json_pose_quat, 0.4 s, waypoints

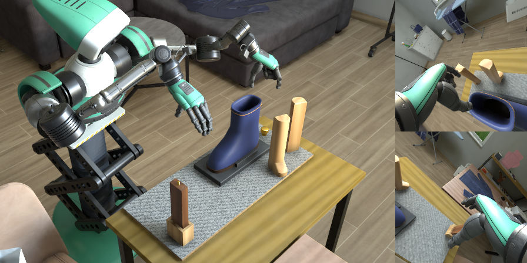R 544 -31 376, 0 0 -100, 100 0 0, 96, tips 15 -12 123, 21 106 124, 4 106 125, -13 107 122, -28 104 102. L 576 346 317, -1 0 -100, -85 -53 1, 52, tips 15 -1 125, 15 -93 125, 6 -44 74, -10 -41 66, -21 -39 60. Camera 1219 -923 1239, -46 63 -63, 80 59 0
{"right": {"position": [0.544, -0.031, 0.376], "rotation": [0.000, 0.707, 0.707, 0.000], "gripper": 0.096, "thumb": [0.015, -0.012, 0.123], "index": [0.021, 0.106, 0.124], "middle": [0.004, 0.106, 0.125], "ring": [-0.013, 0.107, 0.122], "little": [-0.028, 0.104, 0.102]}, "left": {"position": [0.576, 0.346, 0.317], "rotation": [0.004, 0.875, -0.484, -0.002], "gripper": 0.052, "thumb": [0.015, -0.001, 0.125], "index": [0.015, -0.093, 0.125], "middle": [0.006, -0.044, 0.074], "ring": [-0.010, -0.041, 0.066], "little": [-0.021, -0.039, 0.060]}}

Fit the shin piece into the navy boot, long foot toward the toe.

{"left": {"position": [0.676, 0.310, 0.266], "rotation": [-0.002, 0.965, -0.262, -0.001], "thumb": [0.015, -0.001, 0.124], "index": [0.015, -0.093, 0.126], "middle": [0.006, -0.044, 0.075], "little": [-0.020, -0.039, 0.060]}}
